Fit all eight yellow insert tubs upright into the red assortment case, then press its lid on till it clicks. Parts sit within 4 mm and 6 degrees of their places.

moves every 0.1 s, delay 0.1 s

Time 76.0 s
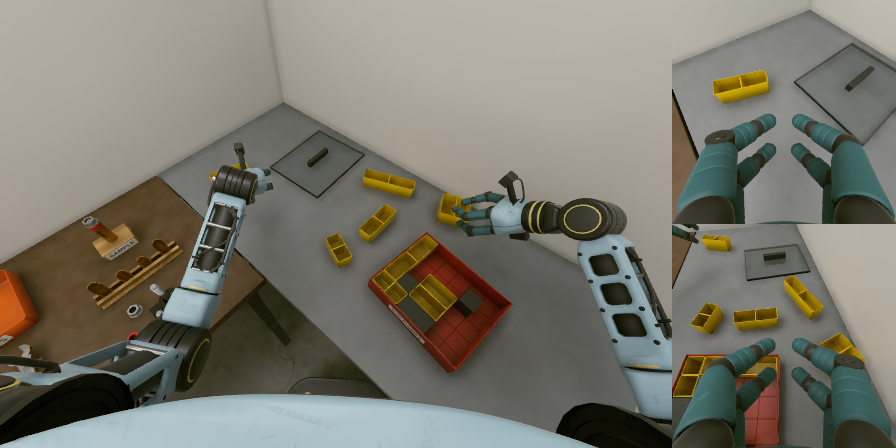C555 R572620343453567557577500563016t519484631i519516631m481516631r481483631e601599236 L441633380486569571598500519016t519516631i519484631m481484631r481516632e433611268 E503556

R499476499e499477501 L499477499e500476501
R500483499e500483501 L499483499e500482501
hold
hold
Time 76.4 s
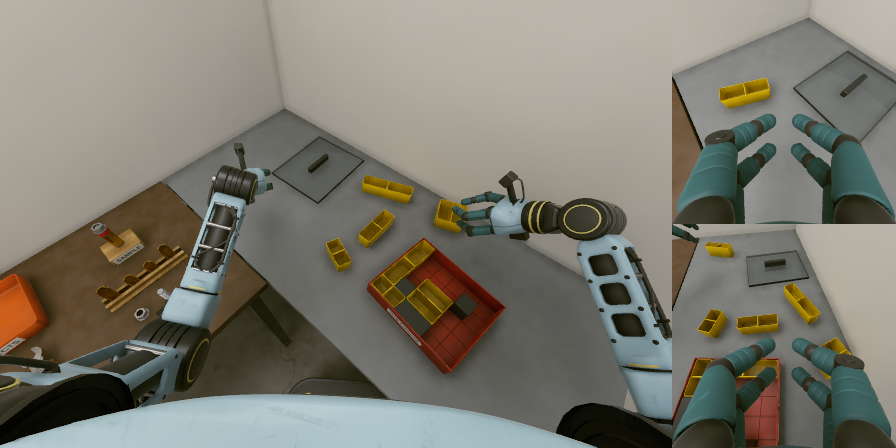C555 R572620343453567557577500563016t519484631i519516631m481516631r481483631e601600237 L441633380486569571598500519016t519516631i519484631m481484631r481516632e433611268 E503556

R499498499
hold
hold
hold
B500500499
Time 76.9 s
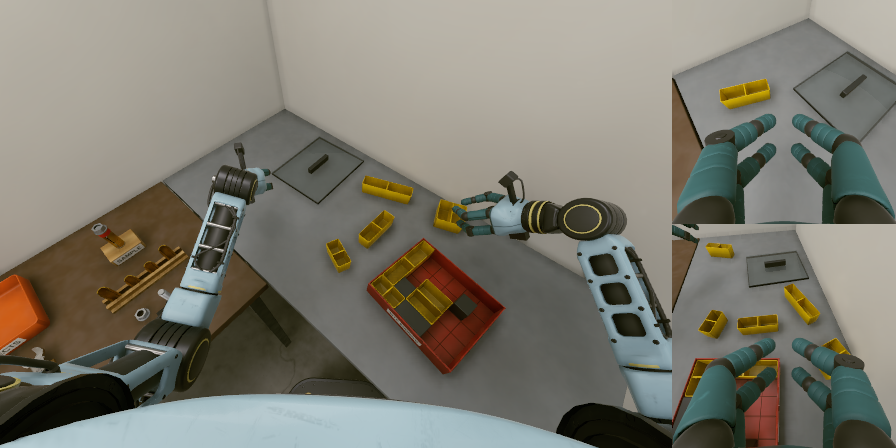C555 R572620343453567557577500563016t519484631i519516631m481516631r481483631e601599236 L441633380486569571598500519016t519516631i519484631m481484631r481516632e433611268 E503556

B502500492
B506499479
B510498464
B513498451
